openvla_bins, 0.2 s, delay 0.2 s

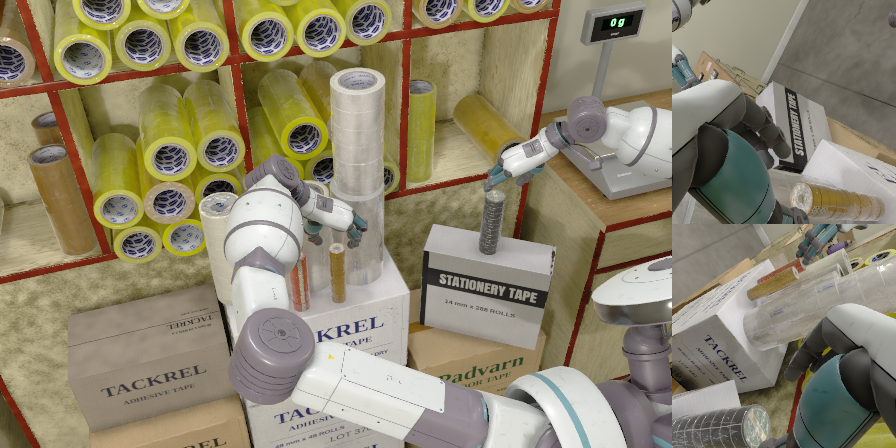R 412 -99 1672, -16 41 90, -95 18 -26, 45, tips 21 13 153, 22 102 154, 8 54 93. L -3 35 1569, 6 47 88, -100 0 7, 56, tips 22 -20 154, 30 -96 155, 5 -96 155. Camera 2122, -4 -77 -64

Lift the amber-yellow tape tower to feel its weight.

128 128 128 128 128 128 96 128 128 128 128 128 128 128 128 128 129 133 141 128 128 128 119 128 128 128 128 128 128 128 128 128
